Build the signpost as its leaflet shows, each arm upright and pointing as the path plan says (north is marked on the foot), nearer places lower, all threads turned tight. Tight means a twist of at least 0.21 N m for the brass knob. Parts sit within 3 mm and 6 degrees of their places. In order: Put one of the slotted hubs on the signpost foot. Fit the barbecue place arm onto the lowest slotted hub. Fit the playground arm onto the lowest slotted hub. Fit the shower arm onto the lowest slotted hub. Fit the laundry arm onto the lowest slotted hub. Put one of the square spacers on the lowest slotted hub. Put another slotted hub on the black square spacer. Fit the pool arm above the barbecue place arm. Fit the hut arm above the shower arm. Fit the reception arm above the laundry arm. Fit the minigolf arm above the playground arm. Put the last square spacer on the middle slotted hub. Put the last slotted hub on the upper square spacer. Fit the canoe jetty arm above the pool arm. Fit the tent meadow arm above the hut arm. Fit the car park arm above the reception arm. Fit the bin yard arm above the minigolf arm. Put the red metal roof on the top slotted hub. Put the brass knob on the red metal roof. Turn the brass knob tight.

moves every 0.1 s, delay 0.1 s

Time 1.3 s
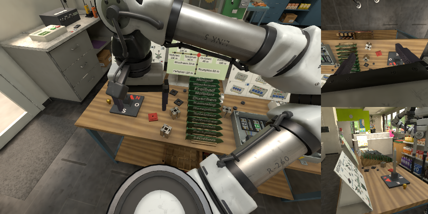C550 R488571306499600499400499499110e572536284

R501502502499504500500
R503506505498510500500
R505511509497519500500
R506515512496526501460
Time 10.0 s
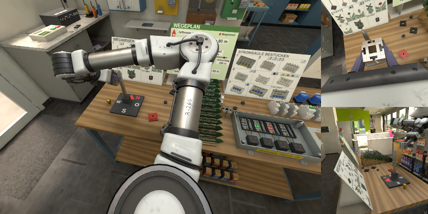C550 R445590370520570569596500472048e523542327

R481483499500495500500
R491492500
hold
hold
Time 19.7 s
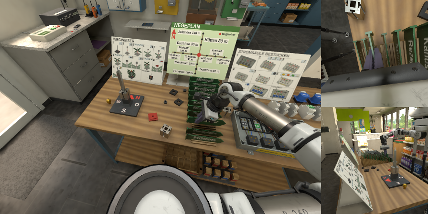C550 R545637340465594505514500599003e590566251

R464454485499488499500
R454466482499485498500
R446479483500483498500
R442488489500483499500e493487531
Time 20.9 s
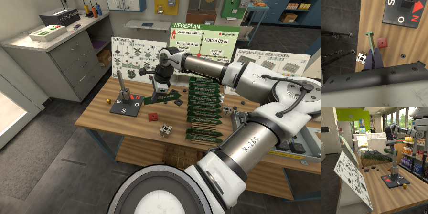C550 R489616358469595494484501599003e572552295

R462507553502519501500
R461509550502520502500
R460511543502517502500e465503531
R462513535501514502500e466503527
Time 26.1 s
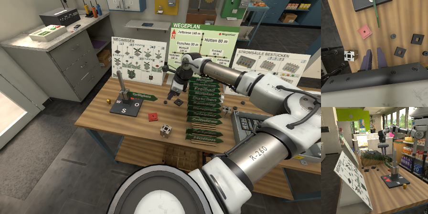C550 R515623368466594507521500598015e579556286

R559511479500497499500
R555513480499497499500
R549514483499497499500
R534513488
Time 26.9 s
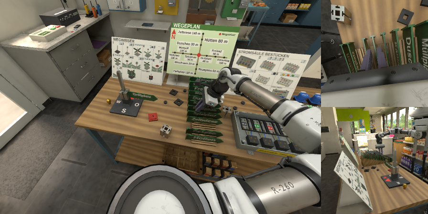C550 R549632356466594506516500599015e587562265

hold
R500504500
R501509501499500501500
R501518501
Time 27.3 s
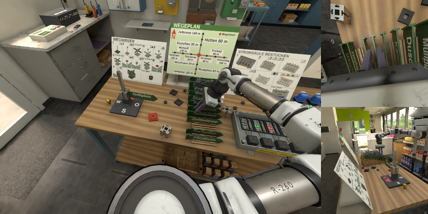C550 R549633356466594505515500599015e587563265

R501524501
R500526500
R500522500500500500485
R500515500
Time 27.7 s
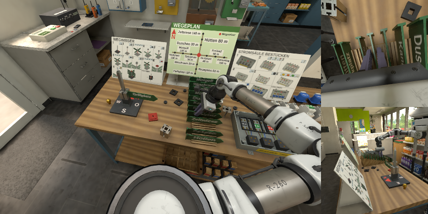C550 R549643356465594505515501599015e588568267

R500507500
hold
R500500500
hold
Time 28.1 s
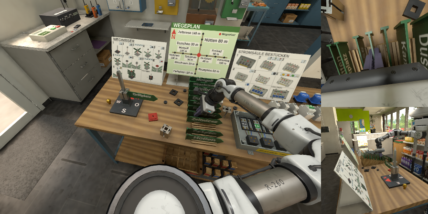C550 R549645356465594505515501599003e588570267

hold
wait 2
R500492500
R499482500501501500500
R494467499501504500500
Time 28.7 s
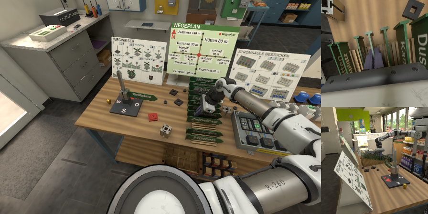C550 R549643356465594505515501599003e588569267

R487456497500509500500
R476453496500517500500
R467458495500524500500
R462467494500529499500
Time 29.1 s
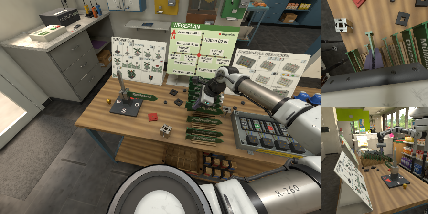C550 R544628355466594510529500596003e587559263

R459474493500531500500e492471494
R458480492500532500500e497489498
R459483493500532500500e499501506
R458485494500532500500e498501515
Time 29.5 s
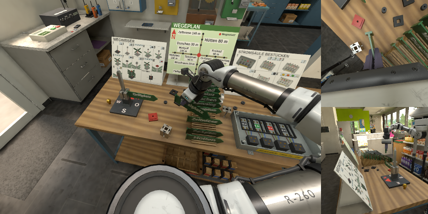C550 R525616352476594524570500571003e584547261

R457486495500533500500e494497524
R457487496500533500500e491499534
R456487498501533500500e486498543
R455487501501532501500e480500553
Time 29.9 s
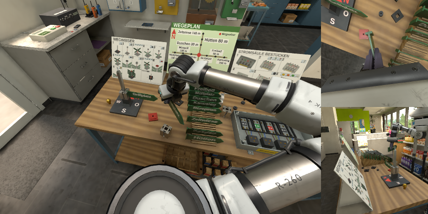C550 R508610350490594531595500532003e582547270

R455488502501532501500e474503559
R454489503500532501500e466504563
R454489505500532501500e457499561
R453490507501532500500e448483554
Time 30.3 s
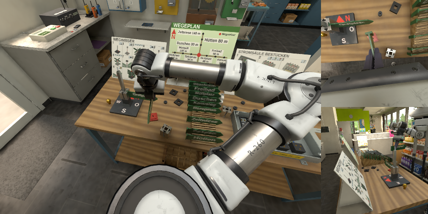C550 R489605351504594533599500487003e572548294

R453491508501531500500e441470543
R452490509501531500500
R452490510501531501500
R452492512501530501500
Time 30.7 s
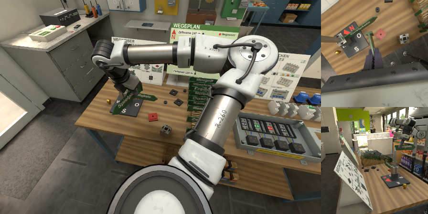C550 R469601354519594528583499444003e548539313

R452493514501530501500
R452494516501530500500
R453497517501530500500
R455501520501529500500
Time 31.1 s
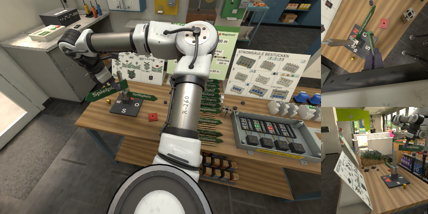C550 R452599360529594519556499417003e521535324

R457505524501529501500
R461512529501528501500
R466520535501527501500
R477530541501523501500
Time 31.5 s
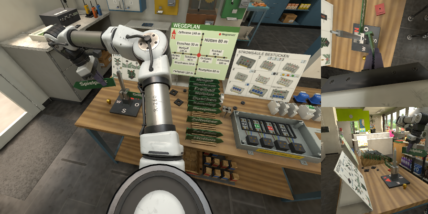C550 R432602372535594504512499401003e496541330

R487537545501519501500
R498541543501515501500
R504540537501512501500
R509530525501508501500
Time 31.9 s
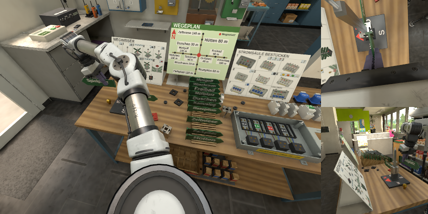C550 R427617388535594494485500401003e476557332

R511519513
R509508505
R505503502
hold
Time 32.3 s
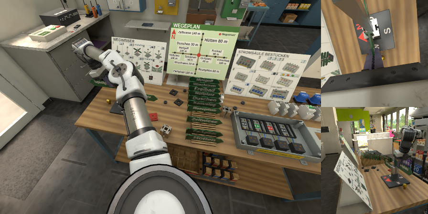C550 R431624393534594493480500402003e473564333

R500500500500501500500
R500500500
hold
hold
R501503500499500500500
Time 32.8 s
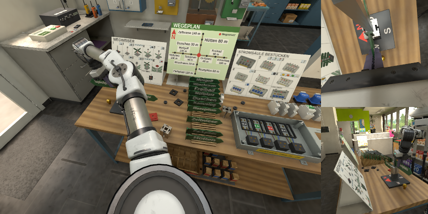C550 R431624394534594493479500402003e474564333

R501505500
R501506500
R500504500
R500504500
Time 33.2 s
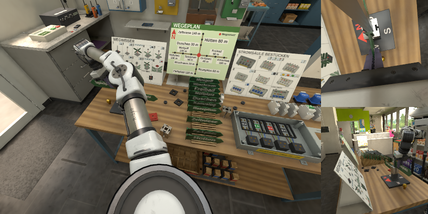C550 R431626393534594492479499402003e473565333

R500504500
R500503500
hold
hold
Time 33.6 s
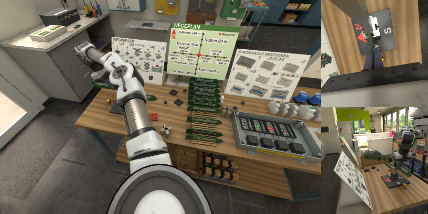C550 R431628393534594492479499402003e474565333

R500506500
R500513500
R500518500
R500519500
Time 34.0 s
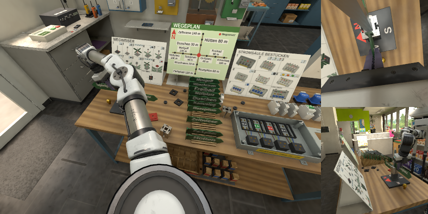C550 R431631393534594492479499402003e474567333

R500517500500499500500
R500515500
R500511500
R500507501500500500512
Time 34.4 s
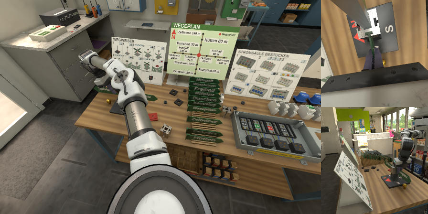C550 R431638393534594492480499402003e473570333

hold
hold
hold
hold
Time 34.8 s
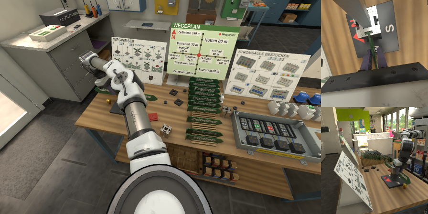C550 R431639394534594492480499402015e473571333

hold
R497493500
R494485501
R490473501
R489466501500499500500
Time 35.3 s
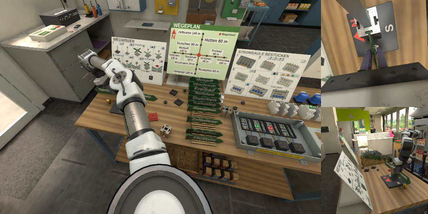C550 R430636394534594492480499402015e471570333

R495468496500491500500
R505477489500481500500
R514481483500473500500
R517482479500469500500
